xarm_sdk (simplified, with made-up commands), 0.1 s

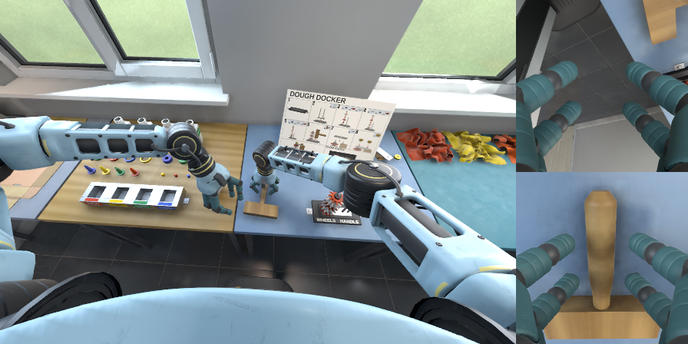R 500 2 38, 0 -1 -100, -10 -100 1, 40, tips 18 -28 131, 19 28 131, -19 27 131, -19 -28 131. L 345 101 221, -21 -37 -91, 87 -50 1, 35, tips 18 25 132, 19 -26 131, -19 -26 131, -19 26 131. Base. Camera 126 6 705, 56 4 -83, 6 -100 0
right.set_servo_cartesian([500.3, 2.0, 38.1, 179.7, 0.0, -5.5])
right.set_gripper_position(302)
right.move_thumb(18.3, -27.9, 131.5)
right.move_index(18.6, 28.0, 131.4)
right.move_middle(-18.6, 27.4, 131.2)
right.move_ring(-18.6, -27.6, 131.1)
left.set_servo_cartesian([344.9, 101.5, 220.8, 179.7, 25.0, 60.1])
left.set_gripper_position(268)
left.move_thumb(18.3, 25.3, 131.6)
left.move_index(18.6, -26.1, 131.3)
left.move_middle(-18.6, -25.8, 131.4)
left.move_ring(-18.6, 25.8, 131.4)
base.move(0.0, 0.0, 0.0)

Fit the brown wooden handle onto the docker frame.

right.set_servo_cartesian([500.6, 1.8, 20.2, 179.5, -0.4, -5.5])
right.move_thumb(18.3, -28.0, 131.4)
right.move_index(18.6, 28.3, 131.4)
right.move_ring(-18.6, -27.8, 131.1)
left.set_servo_cartesian([344.8, 101.6, 220.8, 179.7, 24.9, 60.1])
left.set_gripper_position(267)
left.move_index(18.6, -26.7, 131.4)
left.move_middle(-18.6, -25.8, 131.5)
left.move_ring(-18.6, 25.8, 131.5)
